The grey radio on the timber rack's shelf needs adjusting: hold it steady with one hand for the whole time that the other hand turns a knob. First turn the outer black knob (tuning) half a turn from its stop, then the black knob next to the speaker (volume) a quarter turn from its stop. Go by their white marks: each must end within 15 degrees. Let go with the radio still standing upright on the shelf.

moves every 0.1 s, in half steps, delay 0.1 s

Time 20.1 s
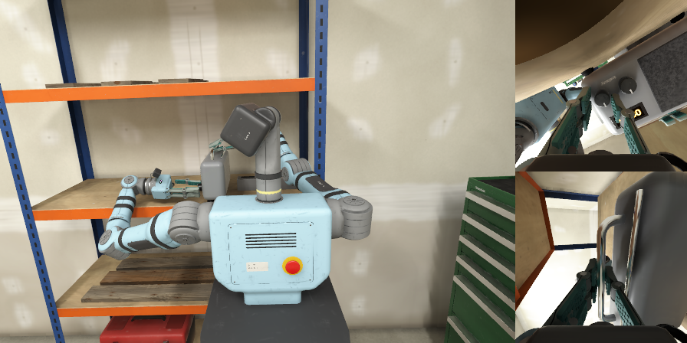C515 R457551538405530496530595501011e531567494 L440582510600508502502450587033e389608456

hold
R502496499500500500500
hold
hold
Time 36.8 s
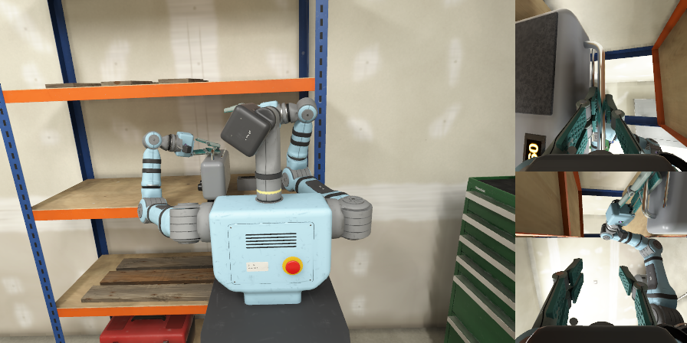C515 R480522486401512512512599499060e531573495 L457551533587523543525403501011e408593487

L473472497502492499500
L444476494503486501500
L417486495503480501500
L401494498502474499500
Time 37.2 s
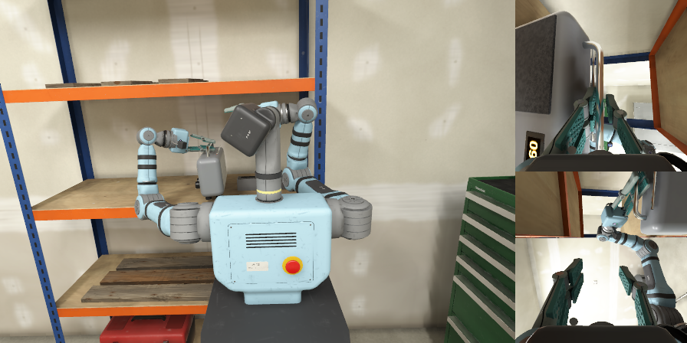C515 R480522487401512512512599499060e531573495 L448547533583524550526403503016e402589482

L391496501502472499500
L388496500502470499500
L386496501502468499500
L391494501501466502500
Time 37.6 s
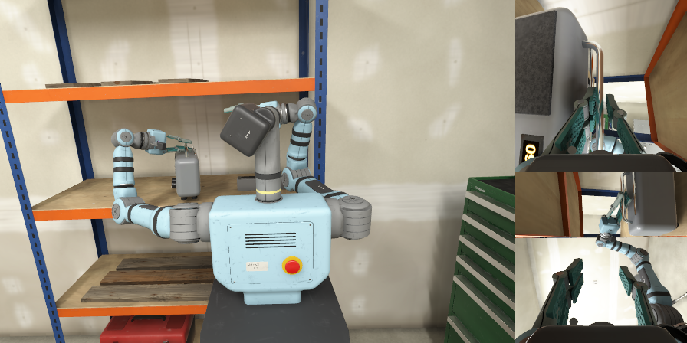C515 R480522487401512512512599499060e531573495 L423547533571523566523403508016e390587468

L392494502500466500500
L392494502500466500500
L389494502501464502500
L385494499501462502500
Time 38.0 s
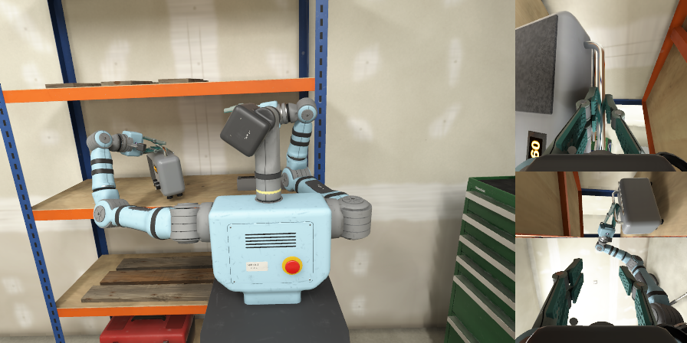C515 R480522487401512512512599499060e531573495 L399547534553523582521403513011e385584459

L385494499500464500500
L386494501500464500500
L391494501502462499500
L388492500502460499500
